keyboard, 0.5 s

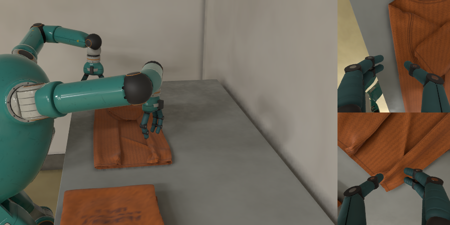R -61 672 1452, -3 100 -1, 48 3 88, 44, tips 0 -31 145, 12 30 146, -12 30 146. L -337 662 1849, -5 100 -1, 100 5 -8, 44, tips 0 31 145, 12 -30 147, -12 -30 146. Base. Camera 763, 0 38 93, 100 -1 0

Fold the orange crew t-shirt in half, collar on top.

R> d27 f3 s28 i1 q15 l1 x1 L> d56 r2 s72 k1 e15 l2
